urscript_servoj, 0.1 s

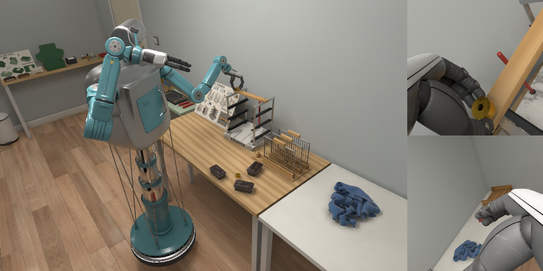R joints 85 52 -22 121 76 -93 103, 419 -198 1549, 35 80 -49, 92 -39 1, 96, tips 15 -12 123, 21 106 124, 4 106 125. L joints 36 13 56 101 -9 -95 -23, 379 609 1126, 1 0 -100, -74 -67 0, 26, tips 15 -27 124, 24 -70 125, 6 -67 124. Torso joints 494. Base. Camera 952 -1103 1871, -38 76 -52, 91 40 -8
servoj([1.4767, 0.9009, -0.3784, 2.1198, 1.3349, -1.6210, 1.8001]) # right
rq_move(0) # right
set_thumb([0.015, -0.012, 0.123]) # right
set_index([0.021, 0.106, 0.124]) # right
set_middle([0.004, 0.106, 0.125]) # right
servoj([0.6241, 0.2335, 0.9745, 1.7684, -0.1614, -1.6599, -0.3975]) # left
rq_move(185) # left
set_thumb([0.015, -0.027, 0.124]) # left
set_index([0.024, -0.070, 0.125]) # left
set_middle([0.006, -0.067, 0.124]) # left
set_torso([0.494])
set_base([0.000, 0.000, 0.0000])

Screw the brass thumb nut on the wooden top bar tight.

servoj([1.4748, 0.9013, -0.3782, 2.1183, 1.3346, -1.6192, 1.7979]) # right
servoj([0.6921, 0.1276, 0.9040, 1.7581, -0.5850, -1.5619, 0.0493]) # left
rq_move(187) # left
set_thumb([0.015, -0.028, 0.124]) # left
set_index([0.024, -0.069, 0.126]) # left
set_middle([0.006, -0.067, 0.125]) # left
set_base([0.000, 0.000, 0.0002])
